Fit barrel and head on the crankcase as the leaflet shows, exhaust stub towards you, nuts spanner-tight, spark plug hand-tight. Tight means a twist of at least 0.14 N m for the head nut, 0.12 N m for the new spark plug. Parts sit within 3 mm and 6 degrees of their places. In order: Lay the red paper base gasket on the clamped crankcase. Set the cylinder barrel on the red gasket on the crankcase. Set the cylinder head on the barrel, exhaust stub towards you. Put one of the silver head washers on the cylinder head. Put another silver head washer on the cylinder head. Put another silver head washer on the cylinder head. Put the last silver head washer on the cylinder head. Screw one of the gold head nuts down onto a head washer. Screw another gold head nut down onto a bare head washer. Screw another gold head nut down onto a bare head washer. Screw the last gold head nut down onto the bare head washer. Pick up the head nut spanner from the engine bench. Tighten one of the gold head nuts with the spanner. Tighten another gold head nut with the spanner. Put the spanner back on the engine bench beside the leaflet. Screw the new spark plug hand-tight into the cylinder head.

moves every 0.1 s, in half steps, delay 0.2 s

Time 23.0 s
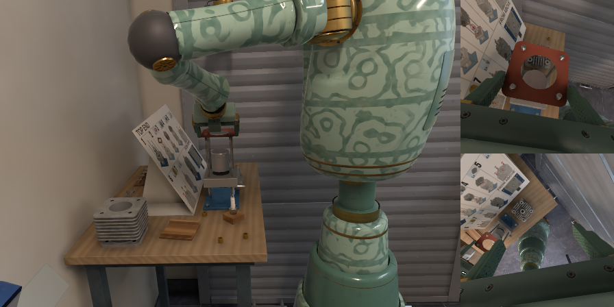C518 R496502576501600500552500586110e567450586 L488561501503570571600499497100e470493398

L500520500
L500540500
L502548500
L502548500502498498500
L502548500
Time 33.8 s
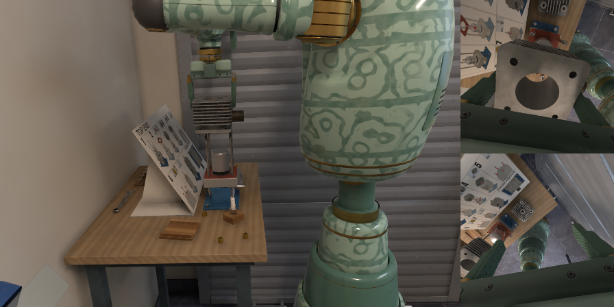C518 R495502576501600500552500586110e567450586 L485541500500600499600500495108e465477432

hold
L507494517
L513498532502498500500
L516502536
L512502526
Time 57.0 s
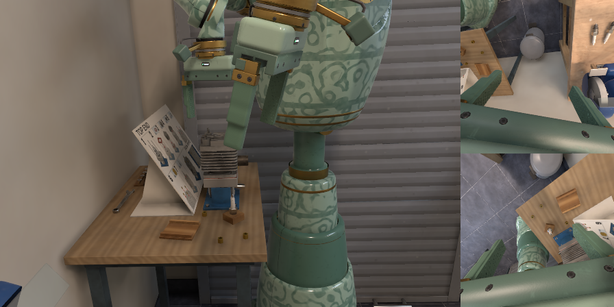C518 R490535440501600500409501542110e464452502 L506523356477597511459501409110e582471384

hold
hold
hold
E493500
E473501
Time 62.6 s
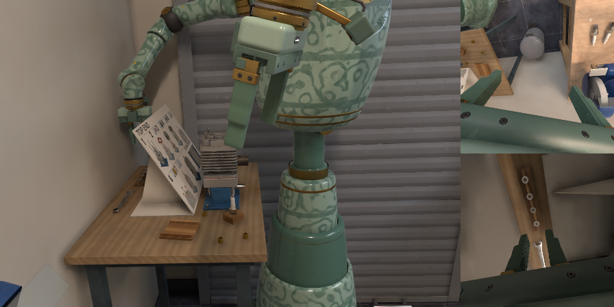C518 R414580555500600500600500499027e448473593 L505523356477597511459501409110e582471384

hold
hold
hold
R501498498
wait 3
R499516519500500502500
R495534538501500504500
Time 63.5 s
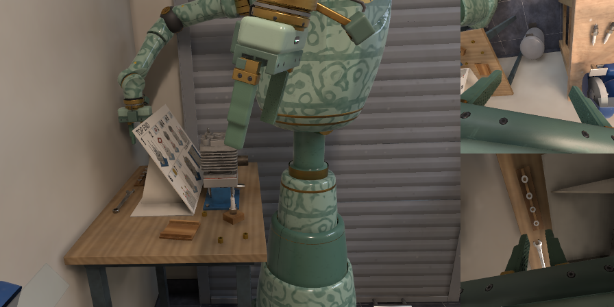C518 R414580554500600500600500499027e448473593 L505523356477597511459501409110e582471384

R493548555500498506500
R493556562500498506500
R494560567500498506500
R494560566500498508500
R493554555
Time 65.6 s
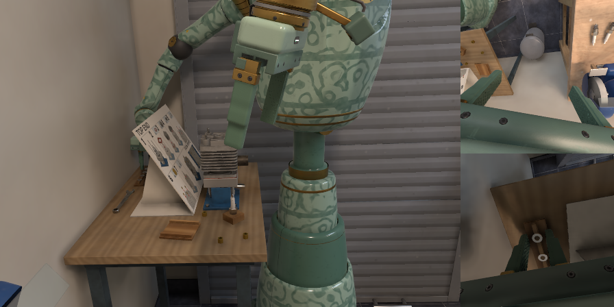C518 R412613577492600500600508499027e454497587 L505523356477597511459501409110e582471384

R500500500500500500483
hold
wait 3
R500498502500500500495
hold
hold
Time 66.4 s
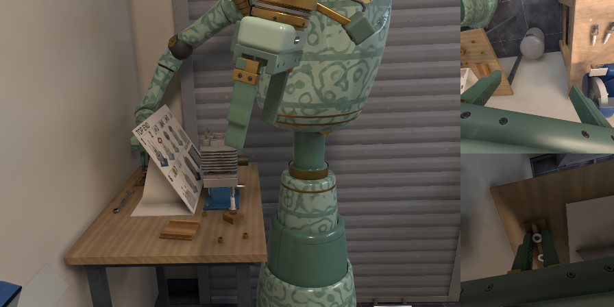C518 R412613577492600500600508499015e454497587 L505523356477597511459501409110e582471384

hold
R500486500
R500470498
R501454496
R501440489
R504430468499500496500
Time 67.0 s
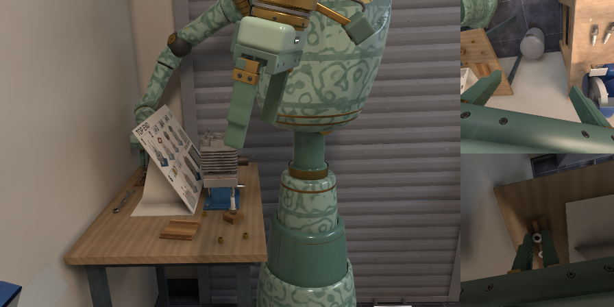C518 R412610577492600500600508499015e453494589 L505523356477597511459501409110e582471384

R506428443500500494500
R507426428500500492500
R508426426500500492500
R506424424500500492500
R504422427500500494500e487460489
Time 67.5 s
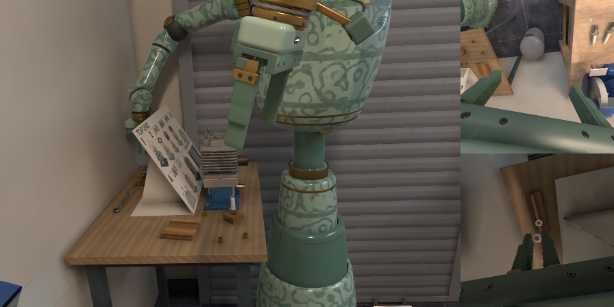C518 R413592567495600500600505499015e450480594 L505523356477597511459501409110e582471384

R503416429499500496500e487458489
R501412432
R499410432
R499408430
R499408432
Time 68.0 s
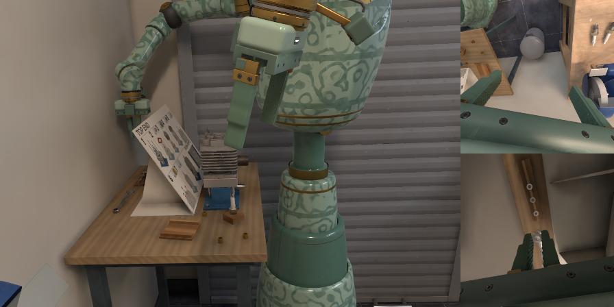C518 R413570547499600499600501499015e447469593 L505524356477597511459501409110e582472384

R503408431500498498500
R524422432500486498500
R549436432502474500500
R577464439502460500500
R600490448500450498500e494486477
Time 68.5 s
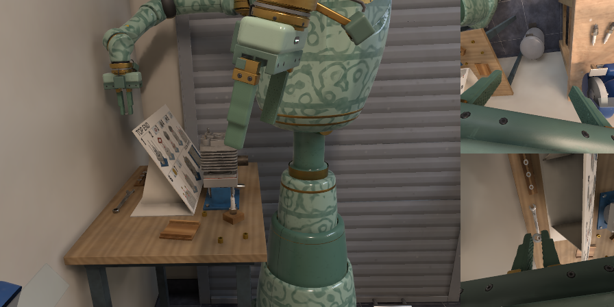C518 R415546529500600499600500504015e445460588 L505523356477597511459501409110e582472384

R610508456500446498500e492494475
R612516455500444500500e488498462
R610524456500444500500e484504446
R610526456500444498500
R612528455500442498500
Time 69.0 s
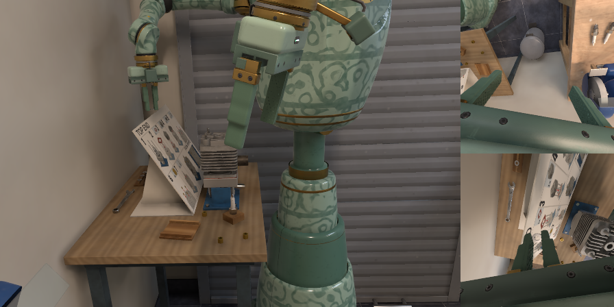C518 R441543515499600500588501547015e442456580 L505523356477597511459501409110e582471384

R609526456500444498500
R601526460500448498500
R590526465500454498500
R562530476498468500500
R536532487498482500500
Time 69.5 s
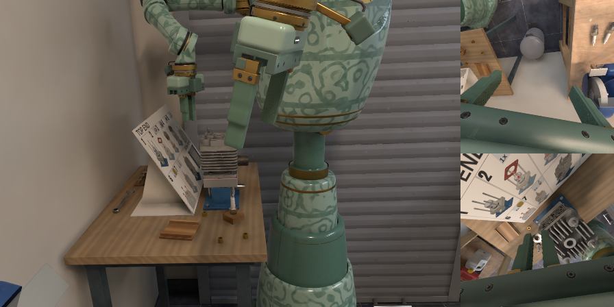C518 R470550503500600500553500585015e439460558 L505523356477597511459501409110e582471384

R515522494
hold
hold
hold
R502500501
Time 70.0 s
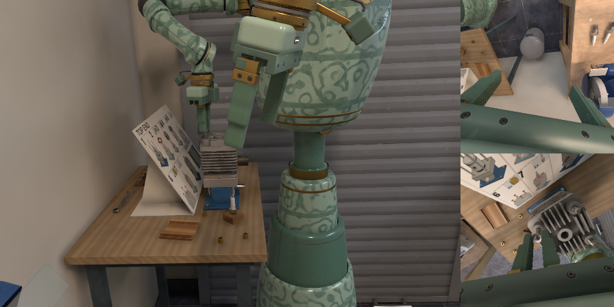C518 R479556499500600500538501592015e440465548 L505523356477597511459501409110e582471384

R500504502
R500508502502500500500
R501510504
R501510504
R500508502
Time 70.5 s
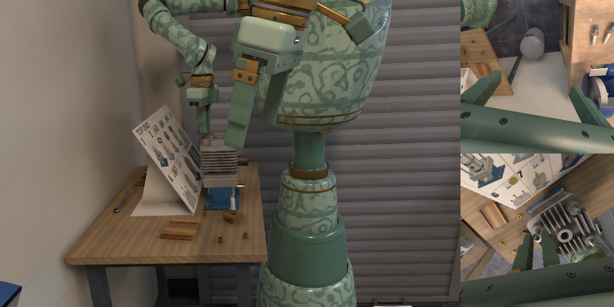C518 R479558500500600500539500592015e440465548 L505523356477597511459501409110e582471384

R500508500
R502510500
R502510501
R500510502
R498510500
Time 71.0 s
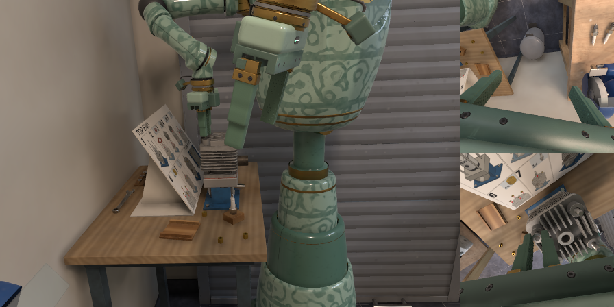C518 R480560500500600500539500592015e440467548 L505523356477597511459501409110e582471384

R500510502
R500508502
hold
R500502502
hold
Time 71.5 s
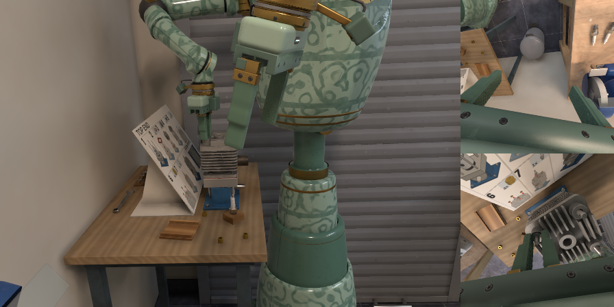C518 R479563500500600500539500592015e441469547 L505523356477597511459501409110e582471384

hold
R500500500
hold
hold
hold
R500500502500500500510
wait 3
R500490500
R498470500
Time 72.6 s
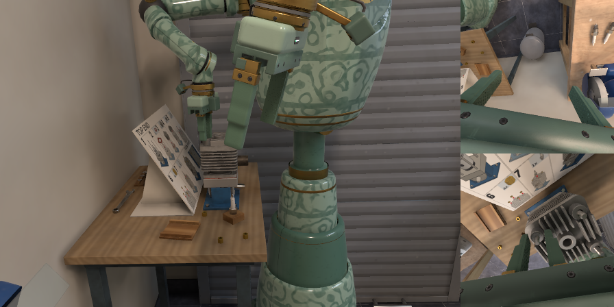C518 R479563500500600500539500592025e441469547 L505523356477597511459501409110e582471384

R484458508500510500500
R448458522500528500500
R416462534500542500500
R397464543500552500500
R392464546500556500500
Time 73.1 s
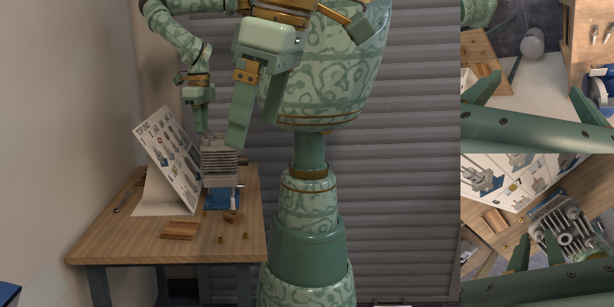C518 R474555502500600500547500588025e440464554 L506524355477597512459501409110e582471384

R388462545500558500500
R388464545502558500503
R386468545502560500500
R384474548500560500500
R379486551500560502500
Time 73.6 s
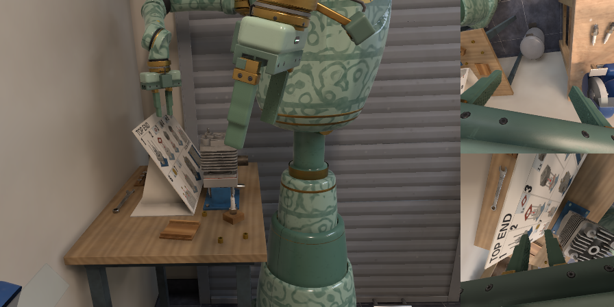C518 R445546513501600500585499553028e442458578 L505523356477597511459501409110e582471384

R388506555500556502500
R416538558500542502500
R449566560500526502500
R478584561e505530513
R496594559e504530507
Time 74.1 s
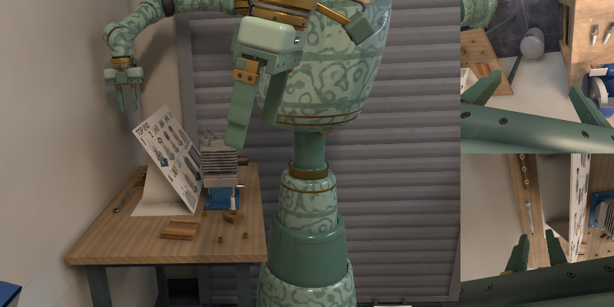C518 R416546527501600499600499505028e444460587 L505523356477597511459501409110e582471384

R504596557500500502500e506538509
R506594556e506542507
R505594559
R501588560
R499580560500500506500
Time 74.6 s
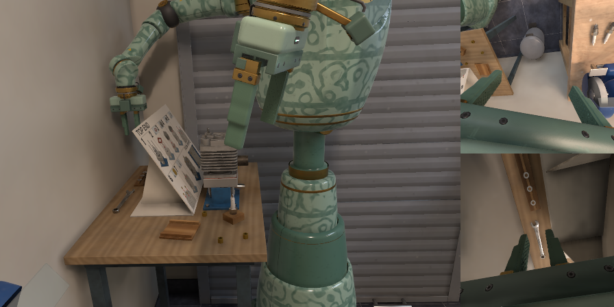C518 R413570543501600500600499499028e446470589 L505523356477597511459501409110e582471384

R497576563500500508500
R495572563500500508500
R496568559500500508500
R496560550500500508500
R497556538
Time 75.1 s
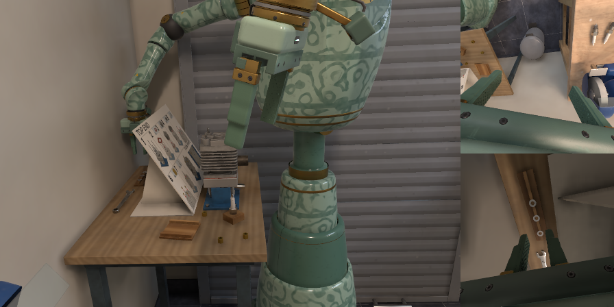C518 R413593559497600500600503499028e448481590 L505523356477597511459501409110e582471384

R499550519
R501540506500500502500
R500520500
hold
hold
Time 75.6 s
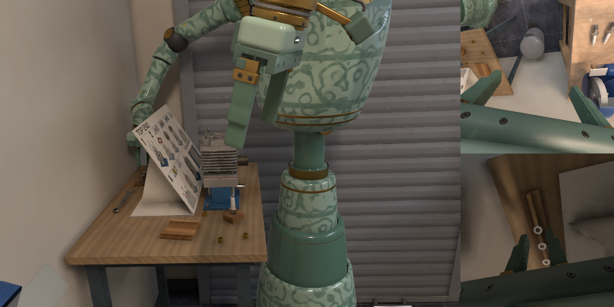C518 R412607567493600500600507499028e451492587 L505523356477597511459501409110e582471384

R500512502
R501526504
R500528502
R500520502
R502510500
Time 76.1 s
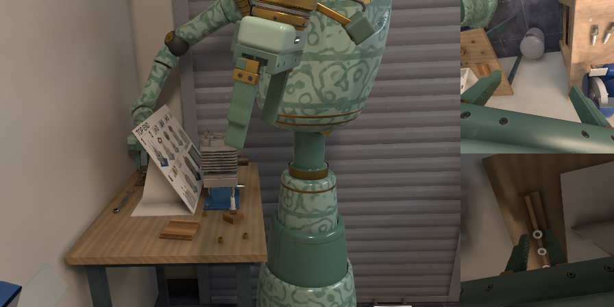C518 R412611568493600500600507499028e452495585 L505523356477597511459501409110e582471384

hold
R500500500
hold
R500500500500500500482
hold
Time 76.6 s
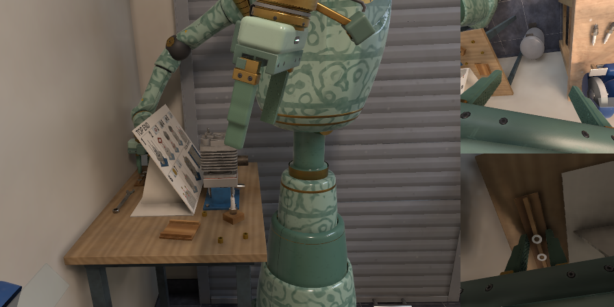C518 R412614568493600500600507499028e453498583 L505523356477597511459501409110e582471384

hold
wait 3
R500486502
R500470500
R501450498
R503438489500500498500
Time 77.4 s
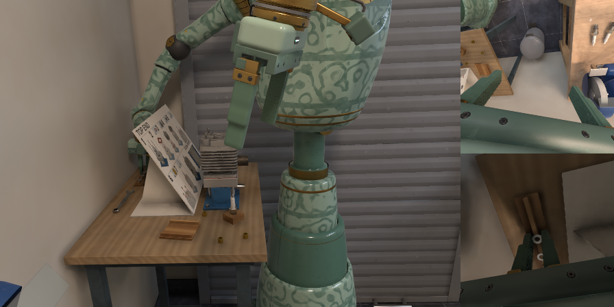C518 R412613568493600500600507499015e452497584 L505523356477597511459501409110e582471384

R503426470499500496500
R506422449500500492500
R507418436500500492500e484446500
R506416433500500492500
R504414435500500492500
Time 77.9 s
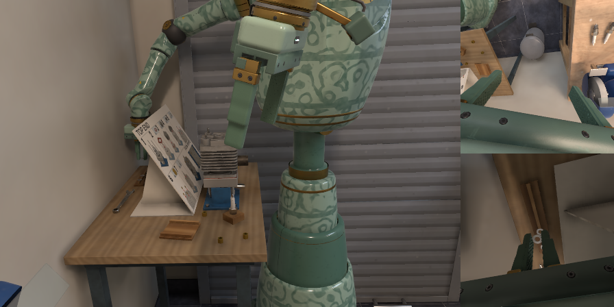C518 R413596562495600500600505499015e449483590 L505523356477597511459501409110e582471384

R502410435500500494500
R501408440
R501402438
R499402440
R499400440
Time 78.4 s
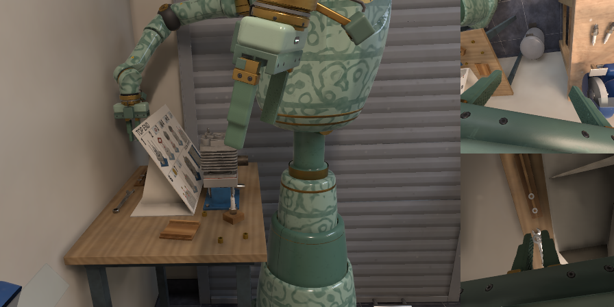C518 R413572545500600500600500499015e446470590 L505523356477597511459501409110e582471384

R507404438500498498500
R519414435500494498500
R549442434500484498500e489468474
R580470434502476500500
R600492438500472500500
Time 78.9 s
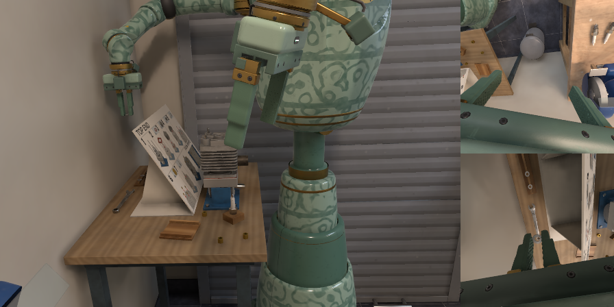C518 R415546528500600500600500501015e444460587 L505523356477597511459501409110e582471384

R605506442500470498500
R606510444500470498500
R608512444500470500500
R607510442500468500500
R608510444500468498500
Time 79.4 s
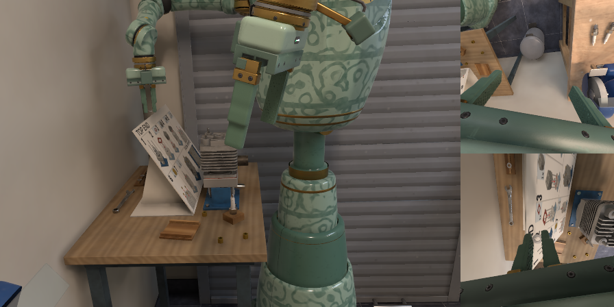C518 R440544512500600500596500526015e442458577 L505523356477597511459501409110e582471384

R611512451500464498500
R614516463500456498500e499508414
R614518477498448499500
R612520492500440500500
R606522504500436500500
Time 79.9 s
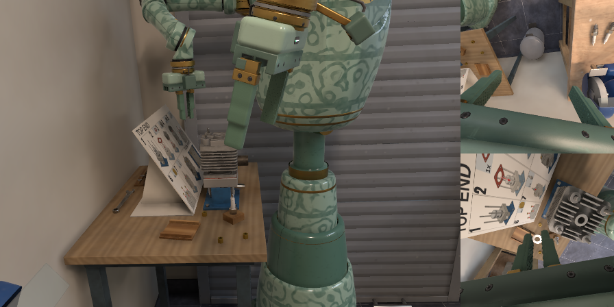C518 R470547498500600501582500557015e439460555 L505523356477597511459501409110e582471384

R592524514500440498500
R567530514500456498500
R539534509500474500500
R517522504500488500500
hold
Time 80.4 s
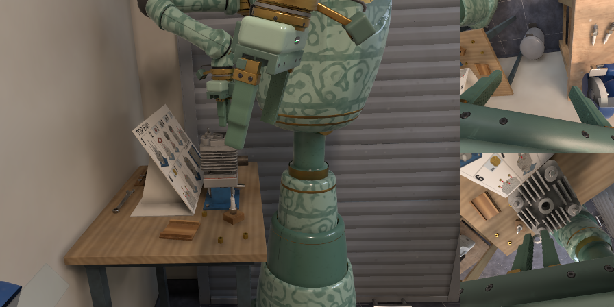C518 R495554499500600500543500590015e443464536 L505523356477597511459501409110e582471384

hold
hold
hold
R500502500
R498506499
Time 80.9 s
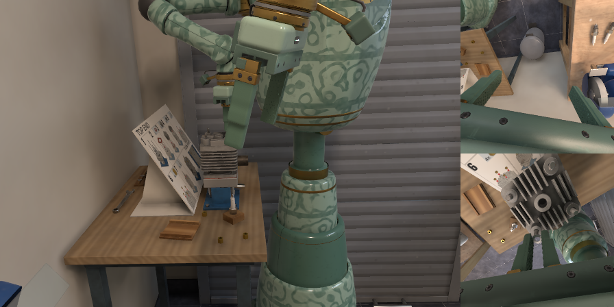C518 R497557500500600500538500593015e444467533 L505523356477597511459501409110e582471384

R498510499
R498512500
R500512500
R500510500500500498500
R500510500
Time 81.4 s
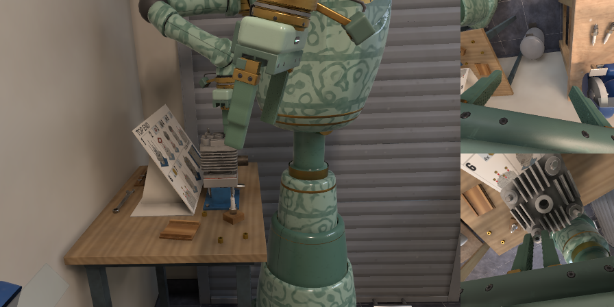C518 R497559499500600501538500593015e444468533 L505523356477597511459501409110e582471384

R499512502
R499512502
R500512502
R500510502
hold
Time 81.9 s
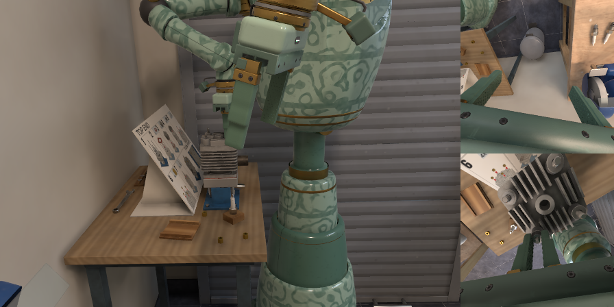C518 R497562499501600500538500593015e444470534 L505523356477597511459501409110e582471384

hold
R500500500
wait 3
R500500502500500500510
R500500502500500500509
hold
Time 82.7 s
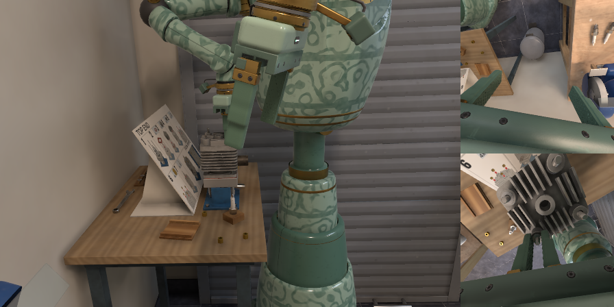C518 R497563499501600500538499593017e444471533 L505523356477597511459501409110e582472384

hold
R500490500
R498472500500502500500
R483460506500508500500
R449462517500522500500
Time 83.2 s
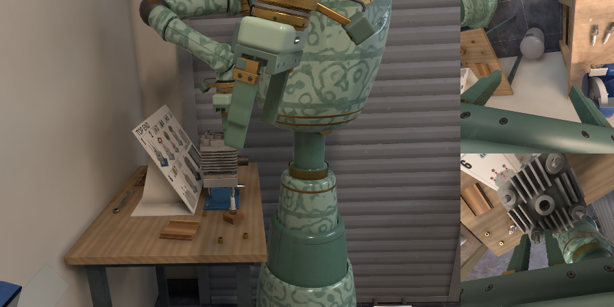C518 R497561499501600500538499593024e444471533 L505523356477597511459501409110e582472384

R414466528500534500500
R396470537500542500500
R388470539500546500500
R386468539500548500500
R386470537502546501500
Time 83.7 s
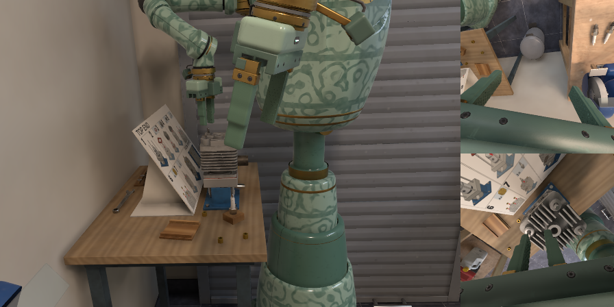C518 R478552506501600500562499579024e440461552 L505523356477597511459501409110e582471384

R384470538502548501500e512488588
R386472539500548502503e516500579
R386476539500546502500
R380480541502548501500
R376486542502550500500
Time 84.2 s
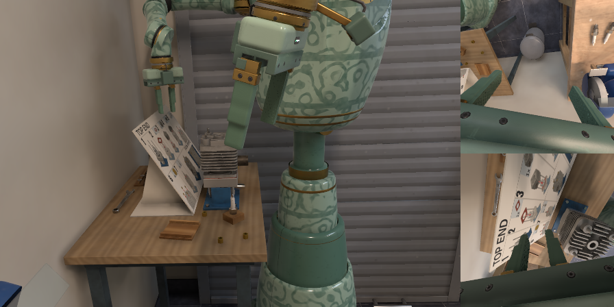C518 R447544515501600500590499544027e442457579 L505523356477597511459501409110e582471384

R379500543500548500500
R394526547500542502500
R423552553501532504500
R459576552501516504500
R488592549500506502500
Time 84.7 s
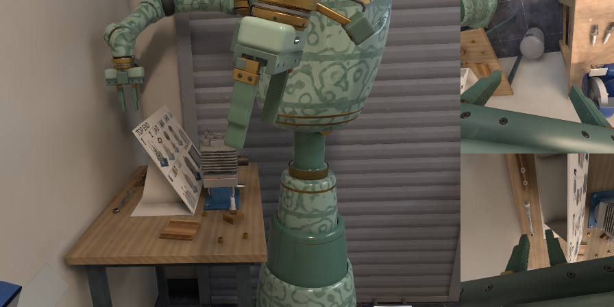C518 R416546527501600500600499503027e444459586 L505523356477597511459501409110e582471384

R502600547
R503598545
R504600547500498502500
R502594549
R501588551500500506500e505538497
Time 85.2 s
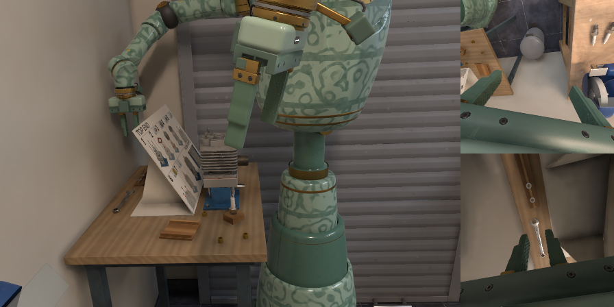C518 R413570540501600500600499498027e445470587 L505523356477597511459501409110e582471384

R499580552500500508500
R497576552500500508500
R498574550500500508500
R498566542500498508500
R498558532500500506500
